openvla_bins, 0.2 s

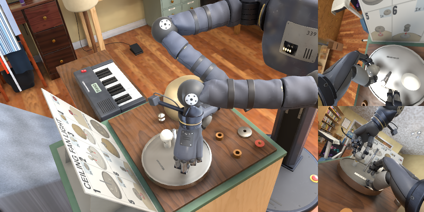R 102 105 936, -41 89 17, -66 -16 -73, 18, tips 15 31 124, 23 64 125, 6 64 125, -10 40 66, -21 39 60. L 78 151 840, 19 47 86, 24 -87 42, 34, tips 16 -23 124, 24 -72 126, 6 -71 125, -10 -40 63, -21 -39 57. Camera 778, -9 -73 -67

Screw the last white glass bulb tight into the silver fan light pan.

128 128 128 128 128 128 107 128 128 128 128 128 128 128 128 128 128 128 128 128 128 128 127 128 128 135 189 184 50 127 128 128 128 128 128 128 128 128 128 128 127 128 128 127
